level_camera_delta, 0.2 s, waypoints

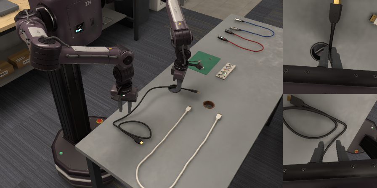R -70 876 881, 0 100 0, -98 0 19, 28. L 194 915 1087, 1 100 0, -33 1 -95, 6. Base. Camera 956, 0 66 75, 100 0 0

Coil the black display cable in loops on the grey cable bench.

R517502514500546500500 L500500500500500500494
